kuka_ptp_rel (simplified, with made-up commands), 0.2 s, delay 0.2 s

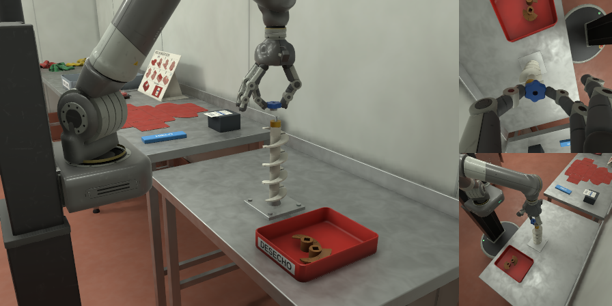R joints 52 33 73 100 -58 87 -155, 570 18 345, -1 0 -100, -93 37 1, 36, tips 0 -31 175, 30 95 176, 0 28 178, -30 94 176. Torso joints 741. Camera -141 -956 610, 47 82 -33, 86 -50 -1

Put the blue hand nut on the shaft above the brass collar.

PTP_REL {A1 -0.76, A2 0.41, A3 -0.44, A4 -0.43, A5 -0.33, A6 0.07, A7 0.22}
GRIP(21.1)
